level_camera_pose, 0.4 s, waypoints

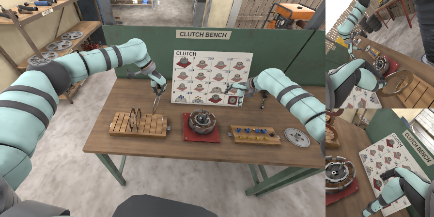R 349 486 512, 0 100 0, -39 0 92, 81, tips 13 -10 103, 18 89 104, 3 90 105. L -21 430 483, -9 100 3, -98 -9 20, 0, tips 13 -34 104, 14 -43 105, 6 -37 55. Base. Head 11 47. Camera 703, 0 74 67, 100 0 0
R587621378500600500461500592081t500500500i500500500m500500500 L495607371491600503402491520000t500500500i500500500m500500500 B500500500 E500500

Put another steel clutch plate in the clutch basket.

R588622378 L502609369475596515416471546000t502491497i501509496m500500498
